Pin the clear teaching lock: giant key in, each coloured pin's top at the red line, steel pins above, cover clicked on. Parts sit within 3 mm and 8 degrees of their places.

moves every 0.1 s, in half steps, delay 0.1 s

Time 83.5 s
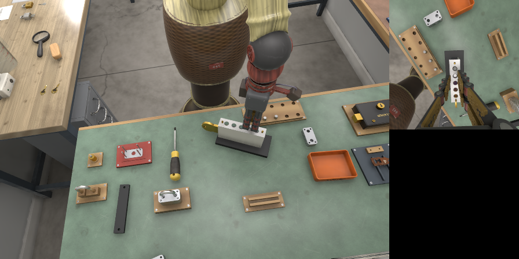C560 R531652343500600499468499405019e516502408

R548498538502464500500
R552504537500462500500
R550508536500462500500
R546512537500464498500
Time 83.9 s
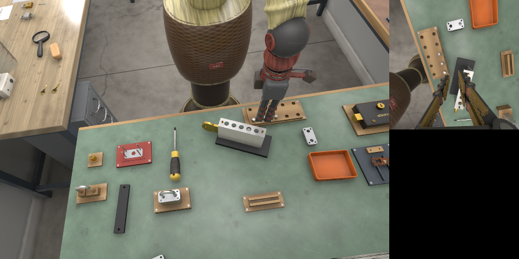C560 R541652350500600499494499400024e521500412

R549530540500474498500
R551548543502486498500e543526478
R547562540e549534469
R539564530e543540468
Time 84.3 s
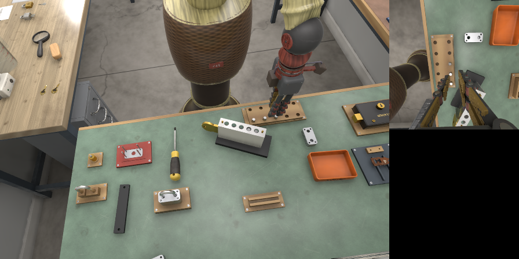C560 R552660358500600500510500401024e528502412

R522562523e534544470
R510552512e524540472
R501542504498500498500e518536473
R498532502e513530476
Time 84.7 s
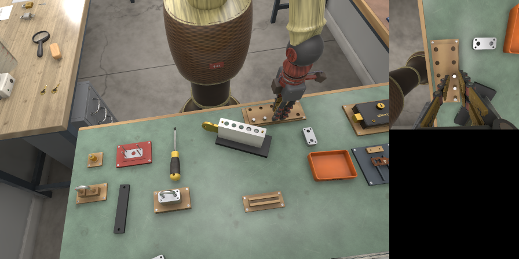C560 R557673362500600501510501401024e535510406

R498518502e509520483
R498504502e506510491
Re503506494
R497496504500500500476
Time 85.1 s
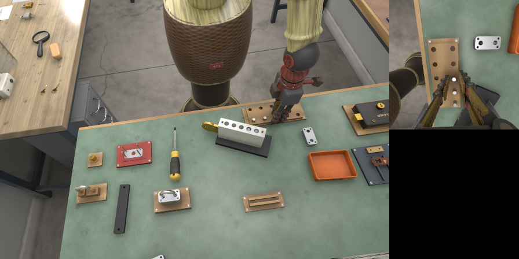C560 R557677362500600500510500401024e536514403

hold
R498496502
hold
hold
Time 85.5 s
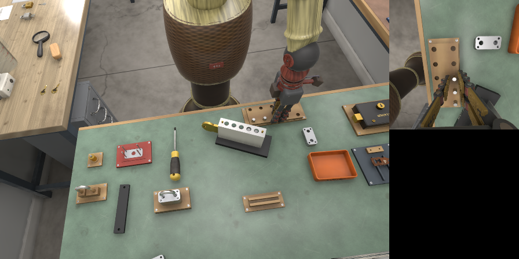C560 R557677362500600500510500401018e536513403

hold
hold
hold
hold
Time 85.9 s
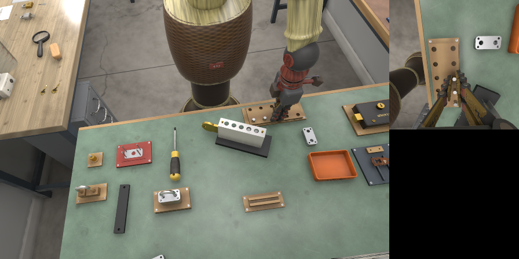C560 R557677362500600500510500401009e536513403

hold
R498474502
R494450499
R487424495
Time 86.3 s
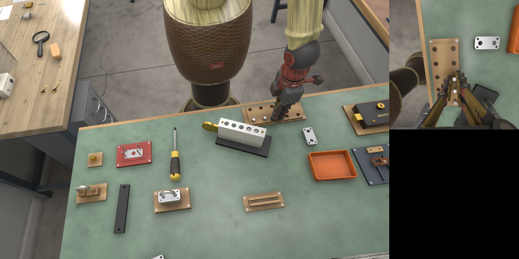C560 R557674362500600500510500401009e536512404

R477410491
R465408483500502500500
R454418475500506500500
R448442474502516500500
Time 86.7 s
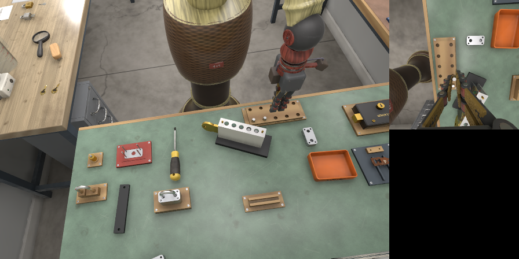C560 R552656359501600499509499400009e529501413

R448466474502530502500
R445486471500536502500
R441494470498536502500
R438496472498536502500
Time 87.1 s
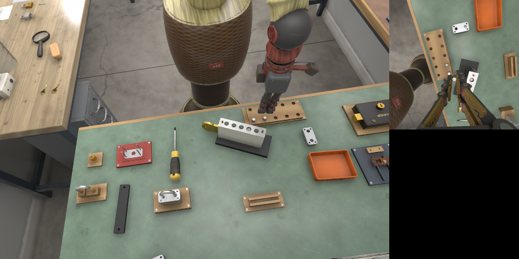C560 R540650353500600500488500401009e521498414

R440498472498534502500
R446502475500524500500
R453506479500516500500
R463508482
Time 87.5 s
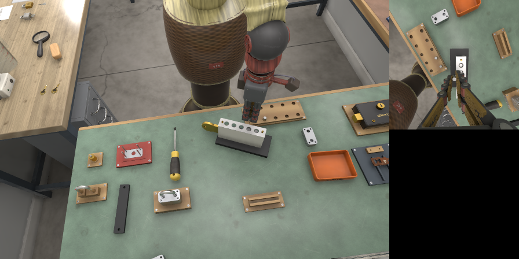C560 R528651347501600500467500405009e515499411

R470506486
R481502492
hold
R497498504
